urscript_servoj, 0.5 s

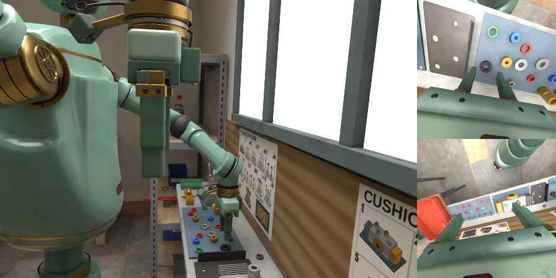R joints 17 137 -17 130 150 -77 39, 277 -402 414, 0 0 -100, 0 100 0, 110. L joints 64 19 -92 79 91 -88 94, 447 83 58, -1 0 -100, -8 100 0, 45. Torso joints 434. Base. Camera 300 -714 480, 11 98 -16, 99 -10 3
servoj([0.3051, 2.3859, -0.2966, 2.2679, 2.6233, -1.3399, 0.6881]) # right
rq_move(0) # right
servoj([1.1251, 0.3362, -1.6142, 1.3838, 1.5898, -1.5421, 1.6492]) # left
rq_move(150) # left
set_torso([0.434])
set_base([0.000, 0.000, 0.0000])

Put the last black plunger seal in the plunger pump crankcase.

servoj([1.0908, 0.3172, -1.6153, 1.3292, 1.5484, -1.4989, 1.6102]) # left
set_base([0.000, 0.000, 0.0001])
